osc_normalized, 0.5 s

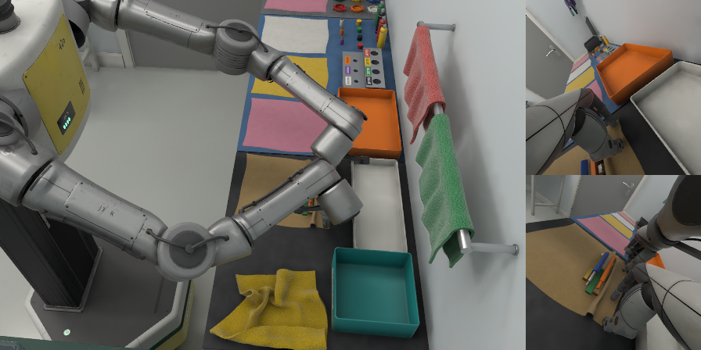R 711 -36 16, 0 2 -100, 4 100 2, 19, tips 15 26 134, 17 75 135, 7 47 81, -11 43 72. L 724 125 16, 0 2 -100, -4 -100 -2, 12, tips 15 -31 133, 17 -70 134, 7 -47 77, -11 -43 68. Base. Camera 608 -766 1036, -5 64 -77, 100 7 0

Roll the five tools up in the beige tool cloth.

[0.004, -0.004, -0.002, 0.000, 0.000, 0.000, 0.64, 0.002, 0.003, 0.006, 0.000, 0.000, 0.000, 0.000, 0.000, 0.000, 0.000, 0.000, 0.000, -0.003, 0.002, 0.001, 0.000, 0.000, 0.000, 0.77, 0.000, 0.017, 0.008, -0.006, -0.015, 0.007, -0.005, 0.000, 0.003, 0.000, -0.007, -0.001, 0.000, 0.000, 0.000]
